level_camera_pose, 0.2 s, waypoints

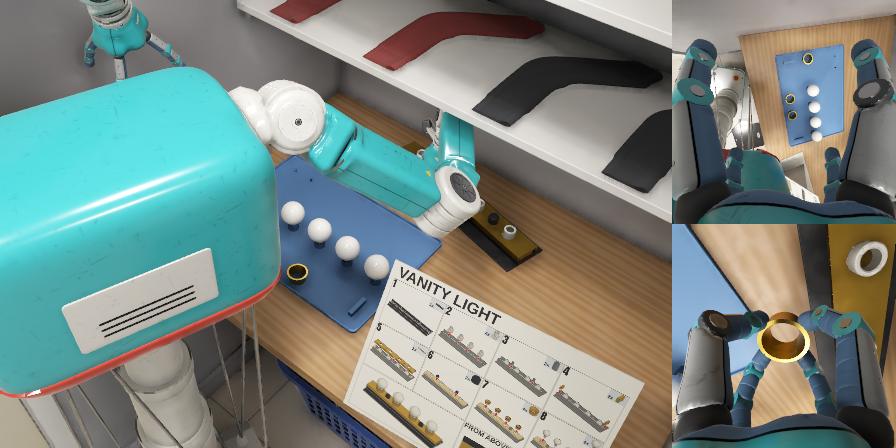R 239 1062 1094, -6 100 4, 91 8 -41, 37, tips 0 -26 122, 25 0 122, 0 24 122, -25 0 122. L -311 647 942, 0 93 37, 4 -37 93, 126, tips 0 73 123, 73 0 123, 0 -73 123, -73 0 123. Base. Camera 1157, 1 73 68, 100 -2 0
R560766524494600504591508459037t500500500i500500500m500500500r500500500 L422662485500593537504463593126t500500500i500500500m500500500r500500500 B500500500

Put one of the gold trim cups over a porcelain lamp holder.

R567766522494600504583508445022t500508497i486500495m500487495r514500495 L422662486500593537504463593126
